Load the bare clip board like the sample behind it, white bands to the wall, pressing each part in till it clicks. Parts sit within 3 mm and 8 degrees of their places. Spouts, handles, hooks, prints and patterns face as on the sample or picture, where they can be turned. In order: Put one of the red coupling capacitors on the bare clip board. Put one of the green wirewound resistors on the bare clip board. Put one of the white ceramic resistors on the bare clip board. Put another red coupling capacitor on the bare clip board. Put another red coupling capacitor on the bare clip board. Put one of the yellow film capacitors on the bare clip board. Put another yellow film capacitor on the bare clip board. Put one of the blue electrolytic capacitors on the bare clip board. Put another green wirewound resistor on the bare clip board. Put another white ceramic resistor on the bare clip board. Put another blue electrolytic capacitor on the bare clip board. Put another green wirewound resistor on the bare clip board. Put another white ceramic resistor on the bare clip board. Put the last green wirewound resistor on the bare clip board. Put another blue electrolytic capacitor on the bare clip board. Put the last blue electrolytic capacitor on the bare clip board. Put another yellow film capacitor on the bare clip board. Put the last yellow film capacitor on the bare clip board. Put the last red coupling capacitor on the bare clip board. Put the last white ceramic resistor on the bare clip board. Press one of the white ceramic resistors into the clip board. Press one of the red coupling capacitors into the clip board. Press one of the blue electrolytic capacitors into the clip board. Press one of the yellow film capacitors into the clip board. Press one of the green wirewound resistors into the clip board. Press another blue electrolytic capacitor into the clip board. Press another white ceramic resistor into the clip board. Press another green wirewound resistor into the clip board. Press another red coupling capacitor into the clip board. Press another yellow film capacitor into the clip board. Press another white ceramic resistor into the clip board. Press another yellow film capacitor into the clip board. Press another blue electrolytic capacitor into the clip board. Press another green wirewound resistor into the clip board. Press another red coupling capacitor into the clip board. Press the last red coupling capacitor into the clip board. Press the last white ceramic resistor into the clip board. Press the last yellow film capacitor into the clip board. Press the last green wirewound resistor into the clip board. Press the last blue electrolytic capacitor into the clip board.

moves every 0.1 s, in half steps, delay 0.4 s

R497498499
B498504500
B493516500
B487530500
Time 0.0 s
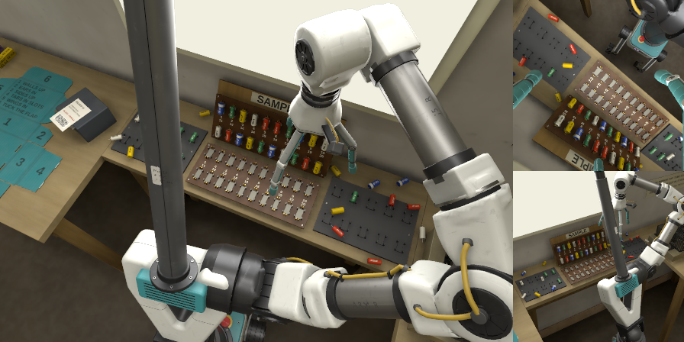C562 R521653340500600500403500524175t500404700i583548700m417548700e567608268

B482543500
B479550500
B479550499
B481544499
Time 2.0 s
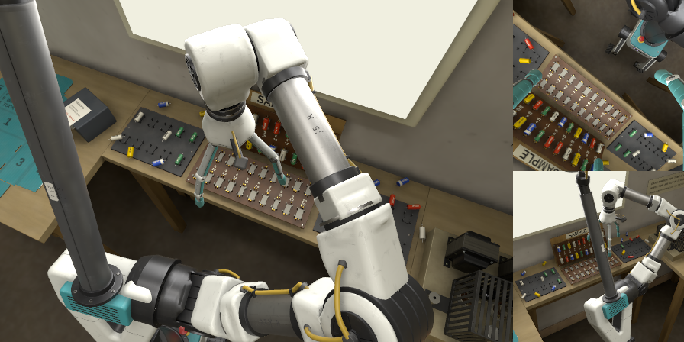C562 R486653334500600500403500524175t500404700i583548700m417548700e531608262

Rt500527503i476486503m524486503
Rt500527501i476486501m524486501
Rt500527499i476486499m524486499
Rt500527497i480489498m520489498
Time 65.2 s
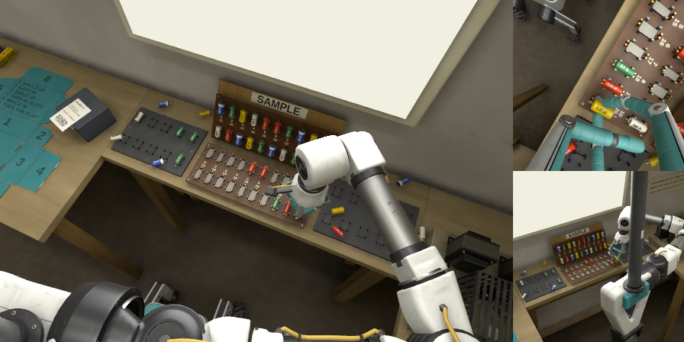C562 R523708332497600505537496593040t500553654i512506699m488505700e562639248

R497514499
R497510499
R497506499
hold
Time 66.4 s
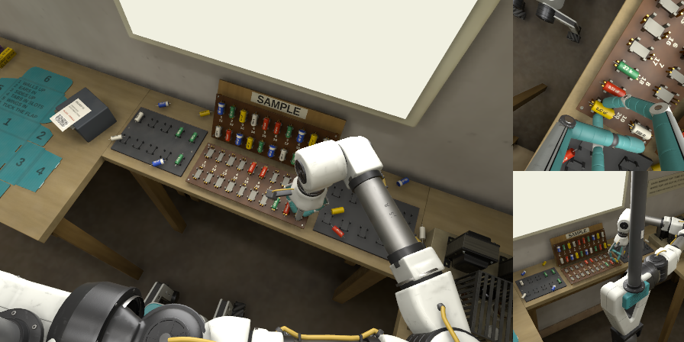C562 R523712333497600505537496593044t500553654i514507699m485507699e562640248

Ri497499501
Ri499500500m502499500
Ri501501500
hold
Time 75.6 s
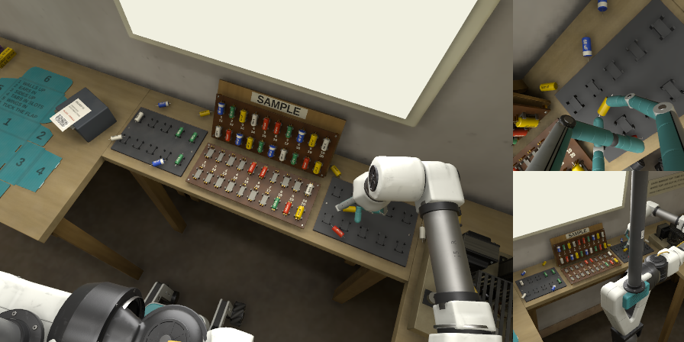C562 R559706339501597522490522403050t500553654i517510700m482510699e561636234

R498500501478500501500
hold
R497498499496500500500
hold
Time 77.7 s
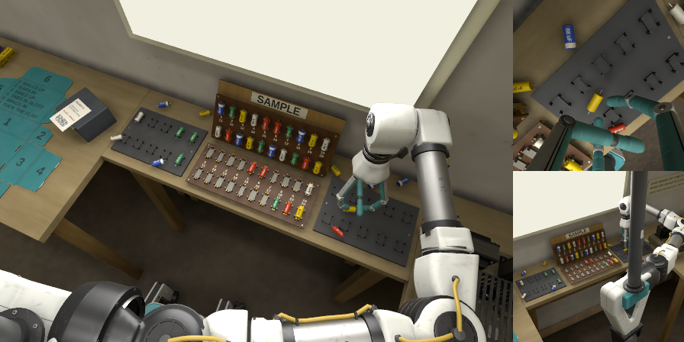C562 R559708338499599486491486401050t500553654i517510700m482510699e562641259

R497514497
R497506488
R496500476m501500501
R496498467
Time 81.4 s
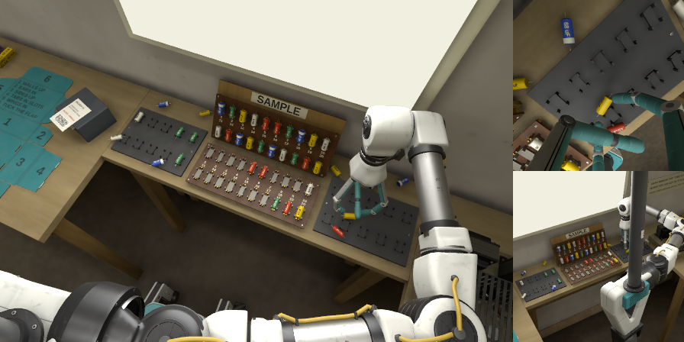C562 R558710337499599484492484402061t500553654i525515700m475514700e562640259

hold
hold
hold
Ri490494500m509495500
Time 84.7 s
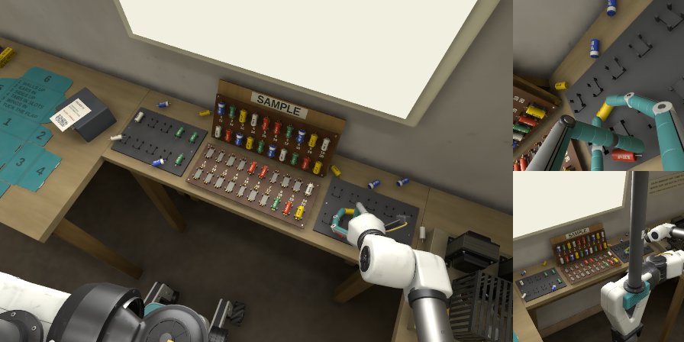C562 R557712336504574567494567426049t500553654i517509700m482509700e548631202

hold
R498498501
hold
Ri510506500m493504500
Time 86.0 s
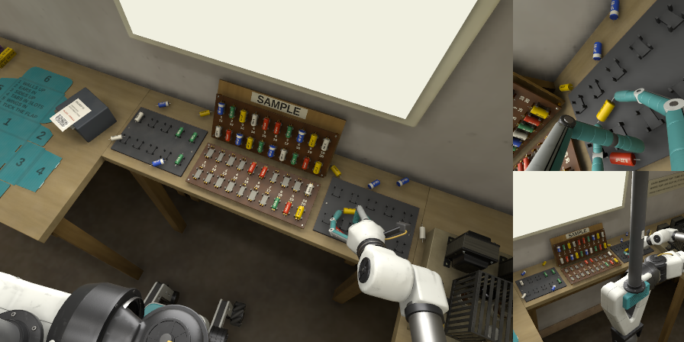C562 R558712336505570572494572431065t500553654i528515700m473515700e547631200

hold
hold
hold
hold
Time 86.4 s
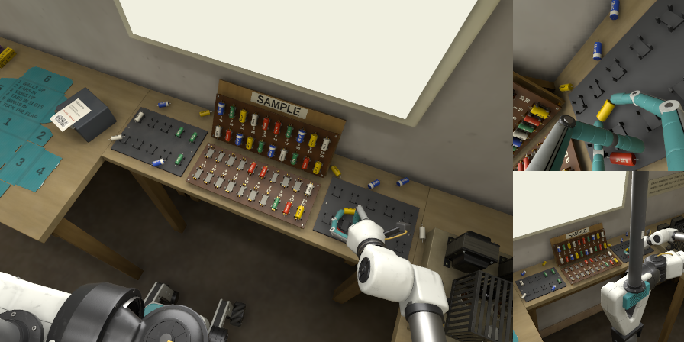C562 R558712336505570572494572431058t500553654i523513699m477513699e547631200

R494496501
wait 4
R496492500
R496486500
R496478500
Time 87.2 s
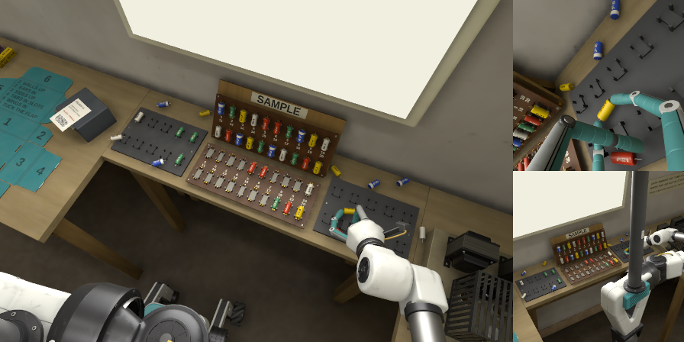C562 R557712336505570572494572431058t500553654i523513699m477513699e547631200

R496476500499500498500
R496476502492492493500
R495476504485484485500e510502513
R494478507473472475500e521506537
R493480510463460466500e531506550
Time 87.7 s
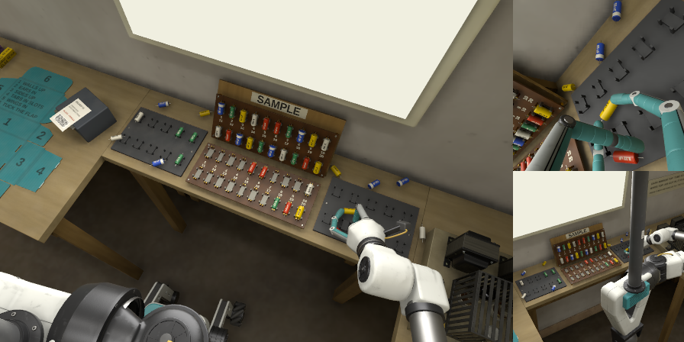C562 R557710336505570572494572431058t500553654i523513699m477513699e547631200

R494484511456452460500
R495486513452446460500
R495488513450440461500
R493488514450438466500
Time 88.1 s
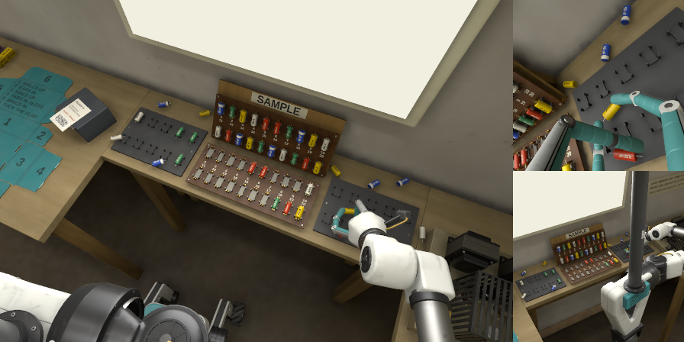C562 R557707337505575565508565424058t500553654i523513699m477513699e548630202

R493490514449436470500
R492492512449434475500
R493494514448432477500
R493496514448430482500
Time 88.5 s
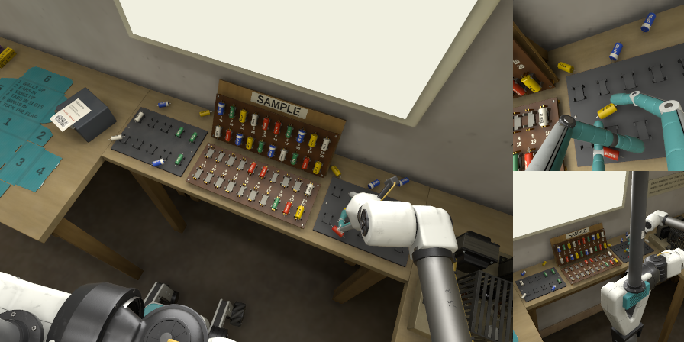C562 R557706337506587548539543418058t500553654i523513699m477513699e554632214

R493496514448430486500
R493498514448430492500
R492500512450432496500
R492502512452434500500e499514610
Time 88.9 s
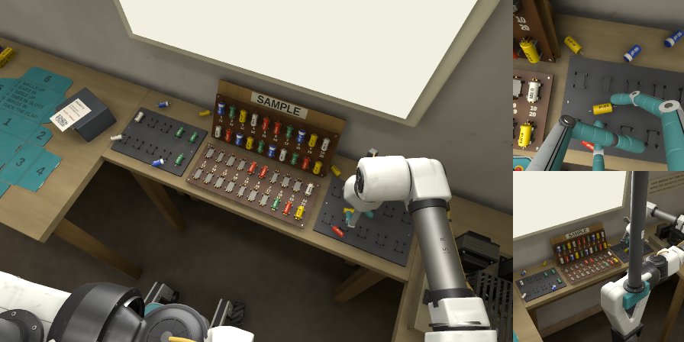C562 R556706338507597521575509435058t500553654i523513699m477513699e560635232

R493506510460444503500
R495506509467454504500
R495506504479472503500
R496502502
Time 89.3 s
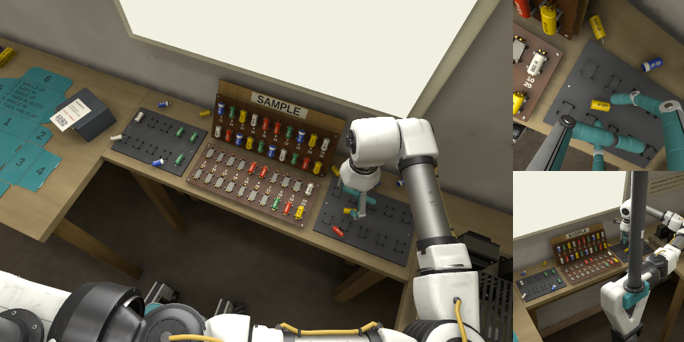C562 R555707339508600496594491468058t500553654i523513699m477513699e562640251

hold
hold
hold
hold
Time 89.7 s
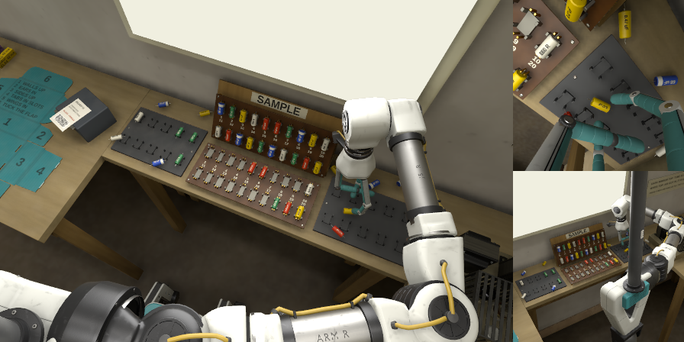C562 R555708339509598481599490493058t500553654i523513699m477513699e562641265

hold
R499498498
hold
hold
Ri494497500m505497500
R498496496
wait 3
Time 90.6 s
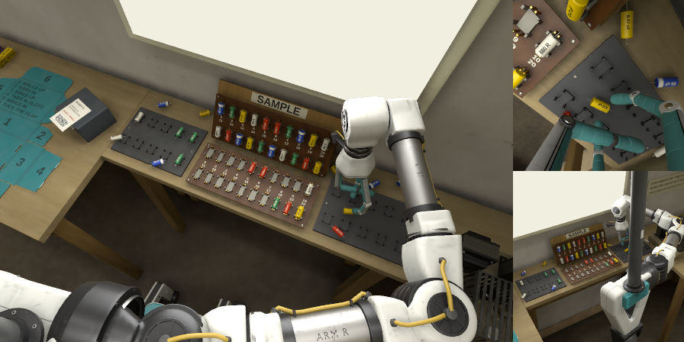C562 R555708339509598480599490494058t500553654i523513699m477513699e562642265

hold
hold
hold
hold
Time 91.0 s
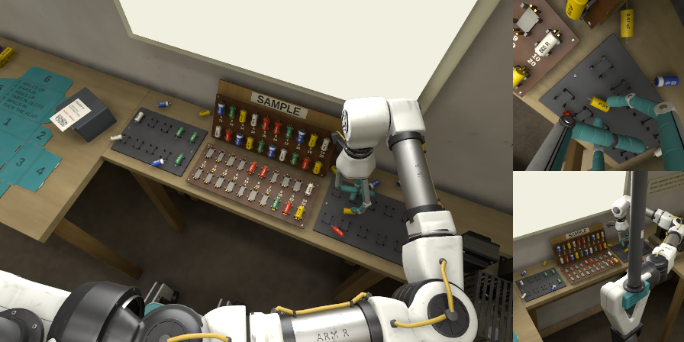C562 R555708339509598480599490494050t500553654i517510699m482510699e562641265

R498508490
R498518481
R498528481
R496528486
R498524495
R497518497
hold
R497504499
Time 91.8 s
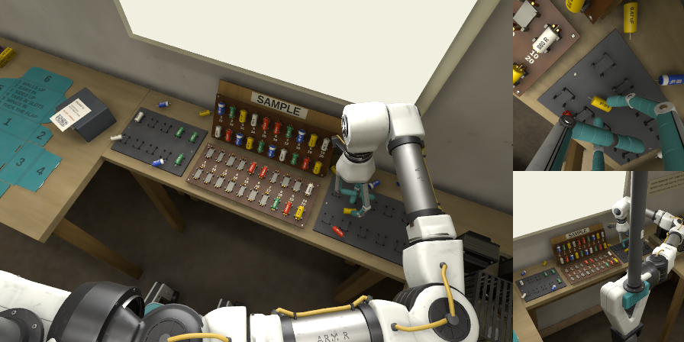C562 R555711337509598480599490494050t500553654i517510699m482510699e562642263

hold
hold
hold
Ri494496500m506496500
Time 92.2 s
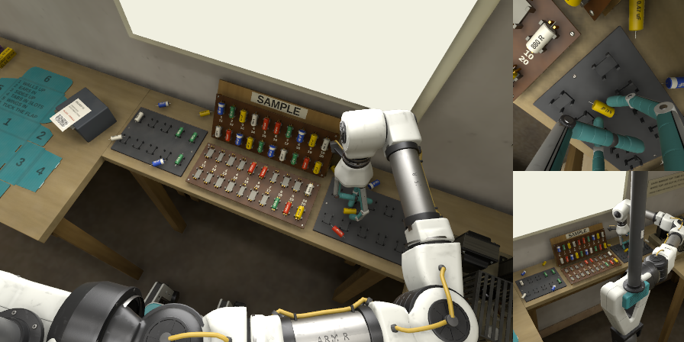C562 R555715337509598480599490494050t500553654i517510699m482510699e562643263

hold
Rm505497500
hold
Ri497499500m504499500
Ri496499500m505499500
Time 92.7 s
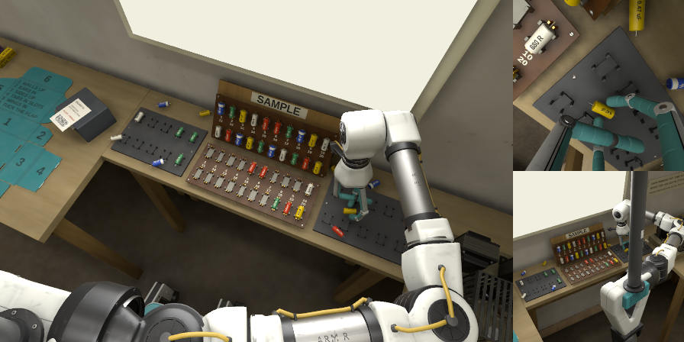C562 R555715337509598480599490494048t500553654i516509699m484509699e562643263

Ri495499499m506498499
Ri494499498m507498498
Ri493499498
Ri492499497m508499497
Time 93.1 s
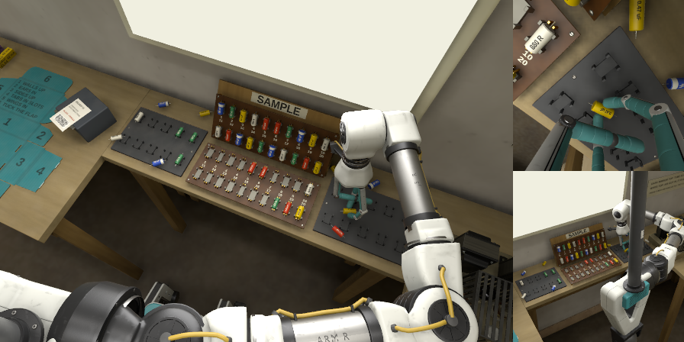C562 R555715337509598480599490494042t500553654i513507700m487507700e562643263

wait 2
R497490499
R497484499
R497474499
R497468499500502500500
R492462501501512497500
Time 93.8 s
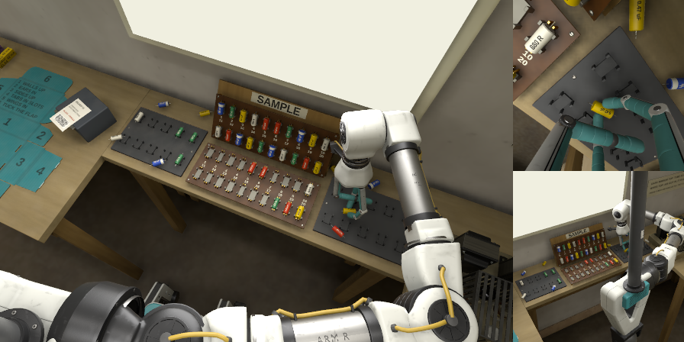C562 R555715337509598480599490494041t500553654i512506699m488506700e562643263

R484456507504526494500
R468456517508548488500
R455460522511568484500
R445468529514586483500
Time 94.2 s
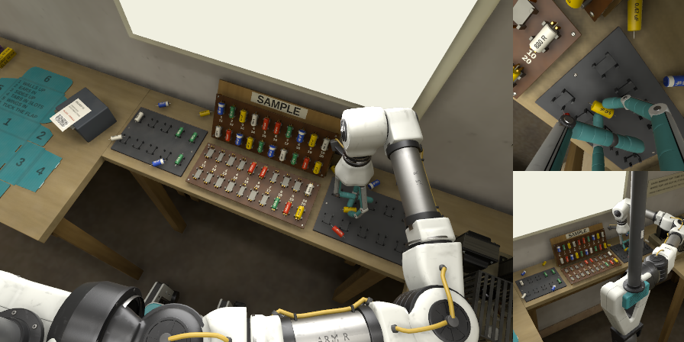C562 R555712337509598480599490494041t500553654i512506699m488506700e562642263

R440474533516596482500
R440482533518600481500
R439486534518602481500e494500536
R438492532519604483500
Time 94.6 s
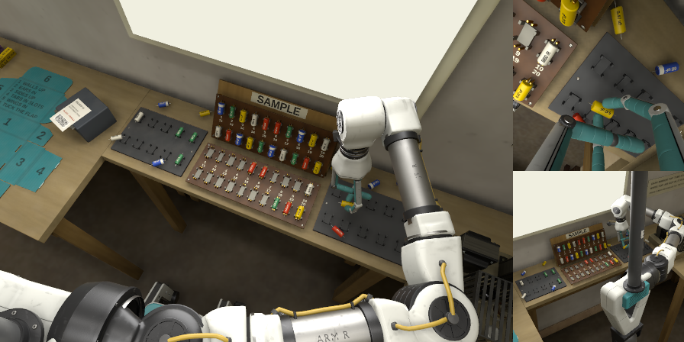C562 R552706339510598481595485472041t500553654i512506699m488506700e562641265

R437494535519604483500
R436498533519604485500
R437502535521604484500
R440508531520602487500
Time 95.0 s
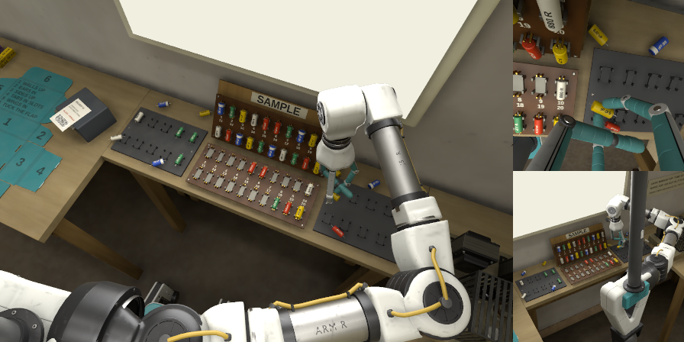C562 R543703345511598485565482427041t500553654i512506699m488506700e561642271

R443514530519594489500
R452522526516580493500
R463524521515562493500
R476520511509538496500
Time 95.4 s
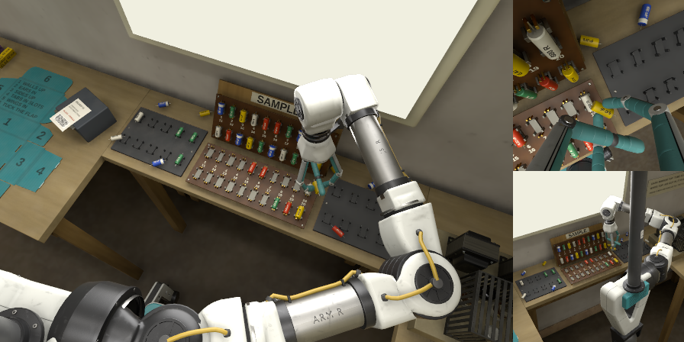C562 R534703350512599489520486403041t500553654i512506699m488506700e559643278

R486510504
R494502501502508499500
hold
hold
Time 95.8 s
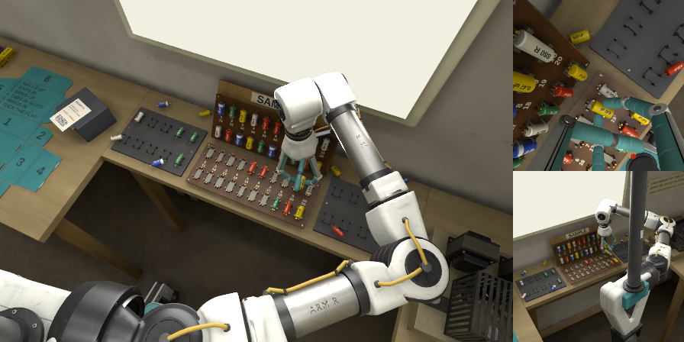C562 R525706355513599493467497406041t500553654i512506699m488506700e557645283

hold
R497504499496500502500
R498510501495498502500
R498516501495498502500
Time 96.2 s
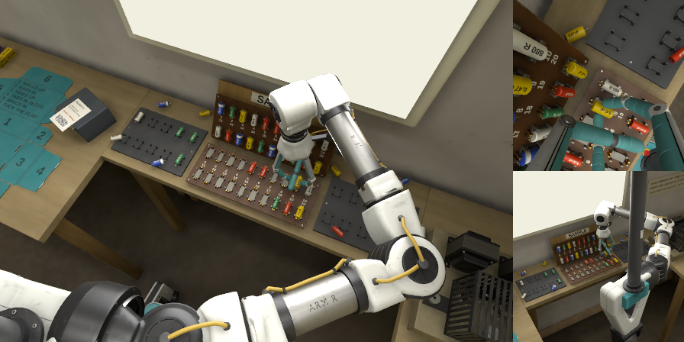C562 R524708356514599493459500409041t500553654i512506699m488506700e557646284

R498518501
R497516499
R497512499
hold
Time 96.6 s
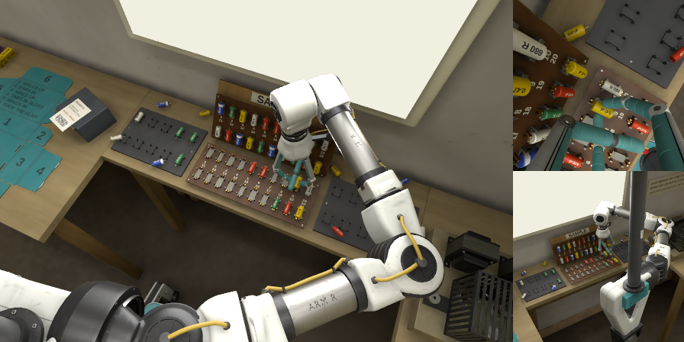C562 R524709356513599492459498409041t500553654i512506699m488506700e557646284

hold
hold
hold
Ri507504500m493504500
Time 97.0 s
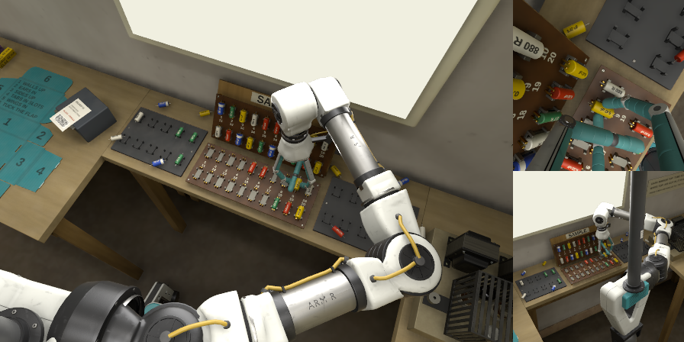C562 R524711356512599491460496409041t500553654i512506699m488506700e556647285

Ri510506500m490506500
Ri512507500m488507500
Ri503501500m495503500
Ri496498500m497501502
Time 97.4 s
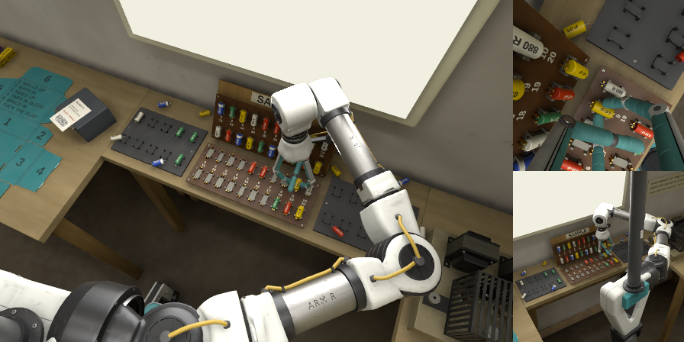C562 R524712356512599491460496409041t500553654i512507699m488506700e556648285

Ri494496500m500499503
Rm503497503
Ri498499500m504497503
Rm504498502
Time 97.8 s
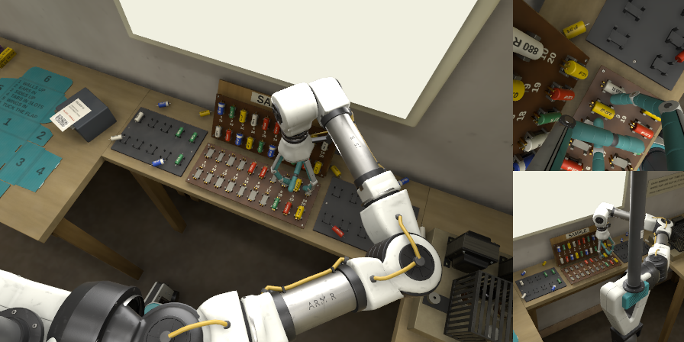C562 R524712356512599491459496409054t500553654i522512699m481511698e556648285

Rm501500499
Rm498502498
Rm497502498
Ri501501500
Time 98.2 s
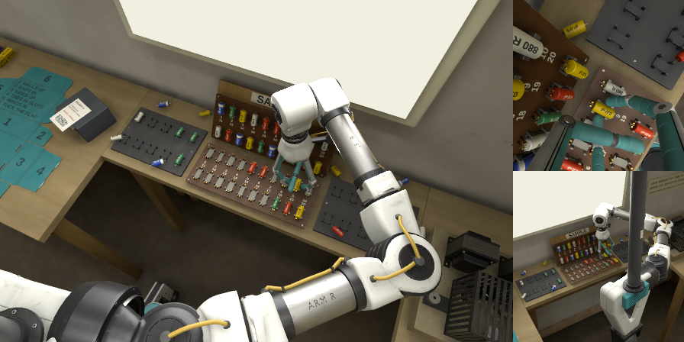C562 R524712356512599491460496409047t500553654i517509699m485508702e556648285

Rm498501499
R497496499m497503499
R497488499m496503499
R499478498500498500500m496504500
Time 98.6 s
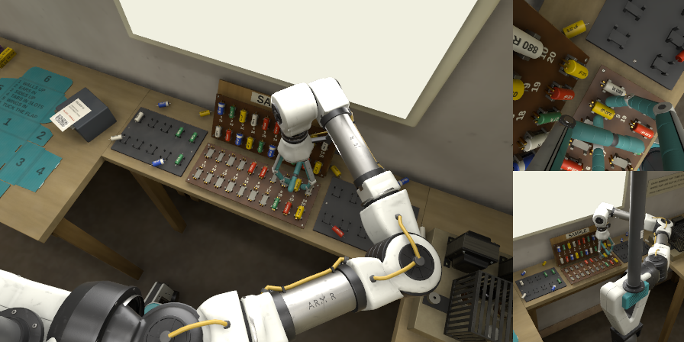C562 R524712356512599491460496409047t500553654i517510699m484509700e556648285

R508466494498484501500m499501500
R519460489499466503500m501499501
R534462483499440507500m502498501
R549466478498416510500
R561472475498400510500e520478432
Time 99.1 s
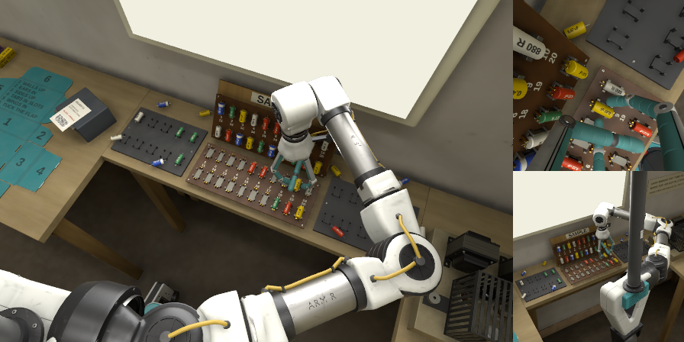C562 R524710356512599491460496408052t500553654i517510699m480512699e556647285

R566480477497390508500e518478428
R570486480499384507500
R572490481500382504500
R574492484500382504500
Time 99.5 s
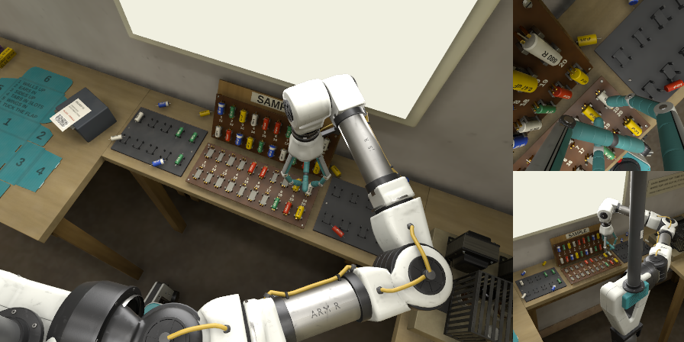C562 R530705354511599494493494400050t500553654i517510699m482511700e558645280

R576496488501382502500
R578498494503382501500
R580502497502382499500
R582506503503380497500
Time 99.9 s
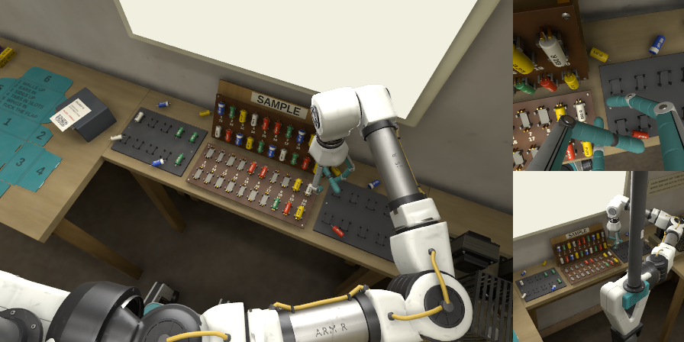C562 R541703352509600499553495416050t500553654i517510699m482510700e561642269

R582510507504380494500
R585516513505384491500
R582522518505390491500
R575528526505408491500
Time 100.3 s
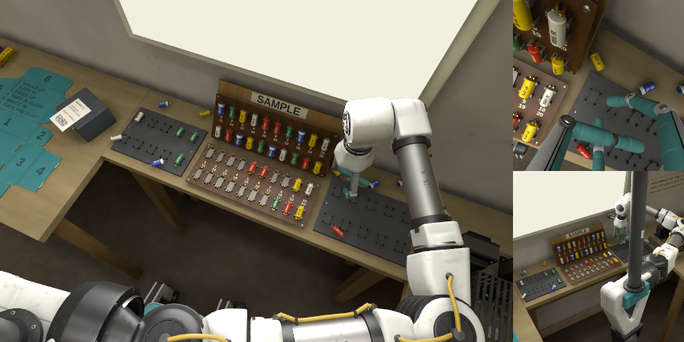C562 R554703351506600505594496465050t500553654i517510699m482510700e562641260

R561534528504430494500
R536526521504458494500
R516514512503478497500
hold
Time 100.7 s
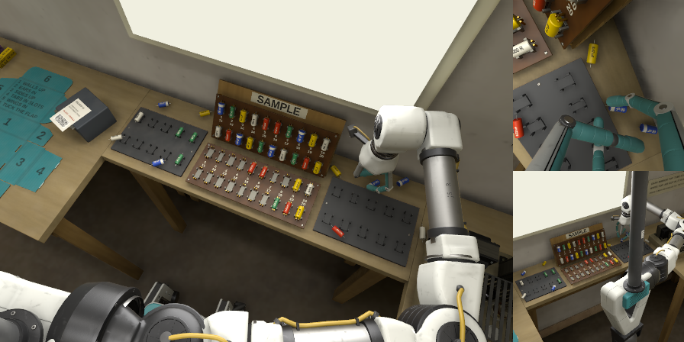C562 R568706354505599511596493527050t500553654i517510699m482510700e562641257

hold
hold
hold
hold
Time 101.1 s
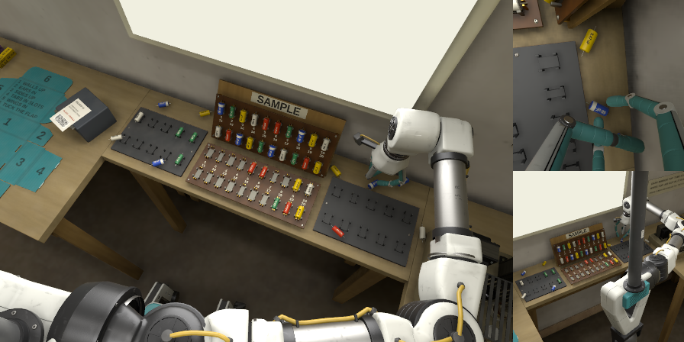C562 R574711357504599514587490549050t500553654i517510699m482510700e562642258

hold
R502506490500502500500
R506518484
R506526484
R502528490
R500522496
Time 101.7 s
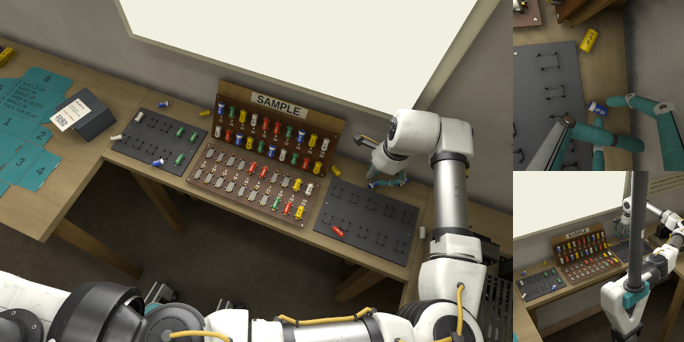C562 R574711358504599514586490549050t500553654i517510699m482510700e562642258

R498518496
hold
hold
hold
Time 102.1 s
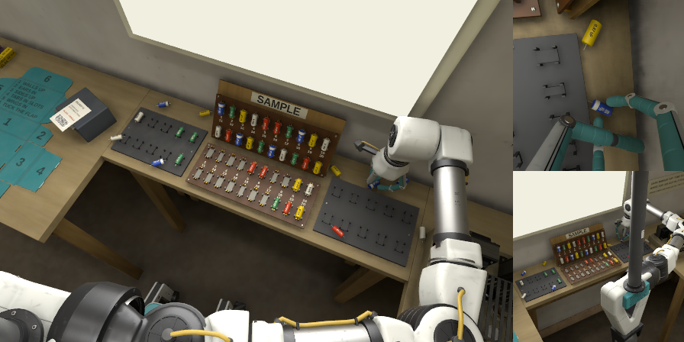C562 R575715356504599514587490549050t500553654i517510699m482510700e562643256

hold
Ri494497500m506496500
hold
hold
Ri498499500m503499499
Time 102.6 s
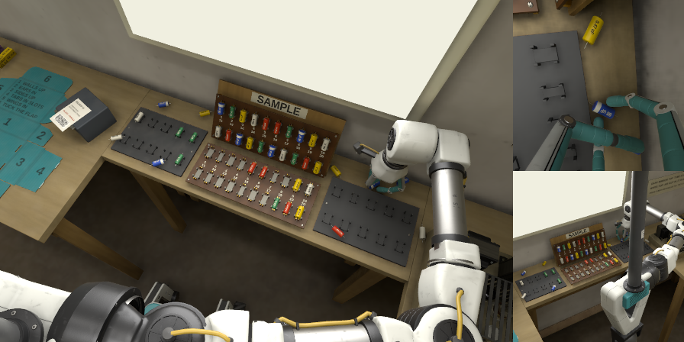C562 R575717356504599514587490549050t500553654i517510699m482510700e562643256

Ri497498500m504498499
Ri495497500m506498498
Ri494497499m507498498
Ri493497498m507498498
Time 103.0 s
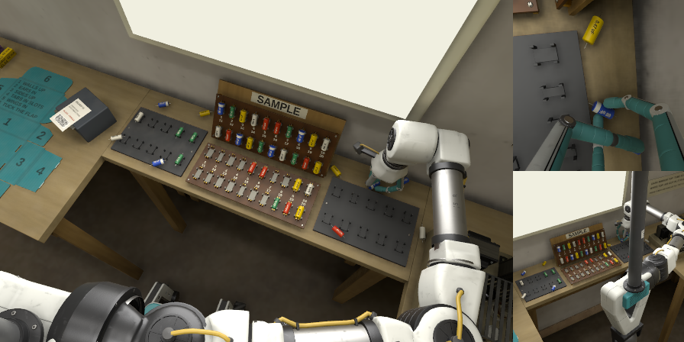C562 R575717356504599514587490549043t500553654i513508700m487507700e562643256

Ri491497496m507498498
Ri490498495
hold
hold
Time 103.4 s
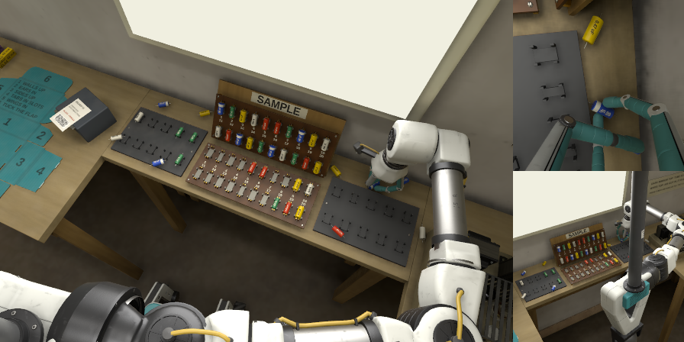C562 R575717356504599514587490549041t500553654i513506701m488506700e562643256

hold
R497490499
R497482499
R497474499
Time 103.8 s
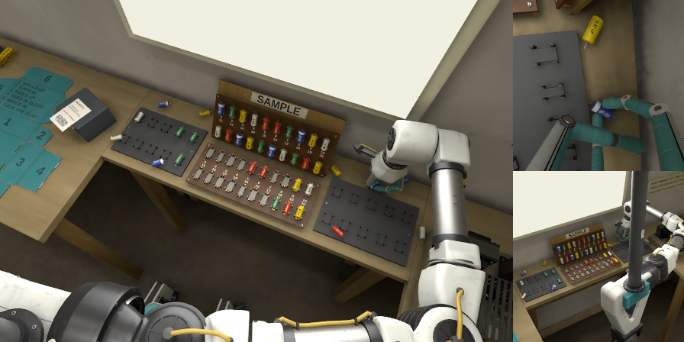C562 R575717356504599514587490549040t500553654i512506699m488505700e562643256

R495468498500504500500
R482462488498514501500
R463458481499530503500
R439458477497554503500
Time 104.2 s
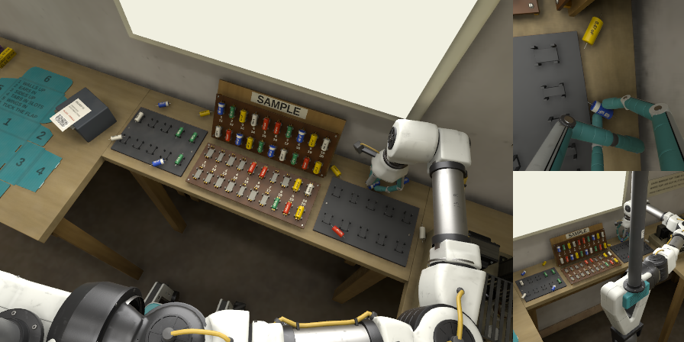C562 R575716356504599514587490549040t500553654i511506698m487505700e562643256

R418460478496578506500e501488497
R403468484496596506500
R397474489496606506500
R395480496496612506500
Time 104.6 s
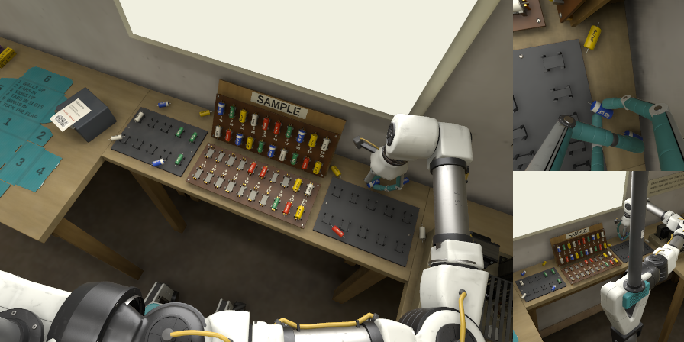C562 R572710354504599513591491540040t500553654i511506698m487505700e562642255

R397484500497614503500
R399488505497614503500
R401492509498614501500
R404494515499616498500e491506568
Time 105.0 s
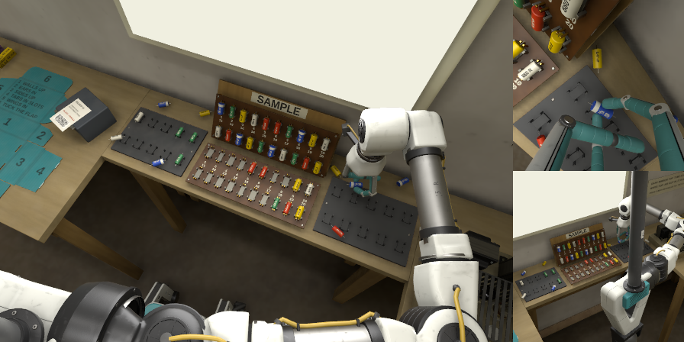C562 R558706351507599508599494490040t500553654i511506698m487505700e562641256

R405496518500616496500
R407498522502616495500
R408500526501614493500
R412504528503612492500
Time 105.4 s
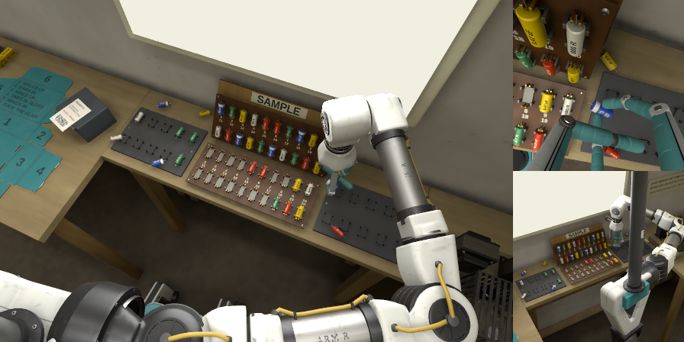C562 R542704352509600502575495434040t500553654i511506698m487505700e562642264

R418508528502606490500
R430514525503590492500
R445516520503572492500
R466514513502546495500
